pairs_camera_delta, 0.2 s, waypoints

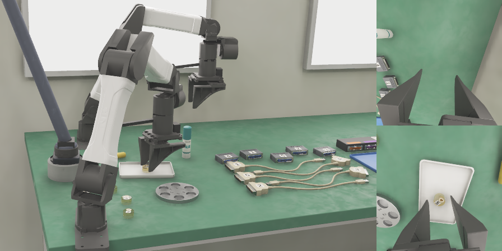R -115 109 1530, -5 96 28, -47 -27 84, 50. L 14 -77 1807, -4 95 30, -17 -30 94, 75. Camera 583, 5 -95 -29

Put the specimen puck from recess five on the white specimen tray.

R: position x=-1 y=-1 z=-2 rotation rx=-0.4 ry=-0.1 rz=+0.1 grip=-1 | L: position x=+0 y=+0 z=+0
